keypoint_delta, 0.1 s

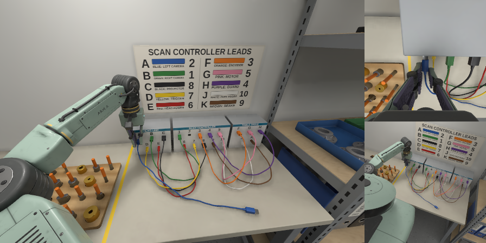R -194 380 498, 0 100 4, 99 0 12, 14. Base. Camera 490, 0 49 87, 100 0 0

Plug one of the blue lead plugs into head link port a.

R499500510514500502486500498 B500500500
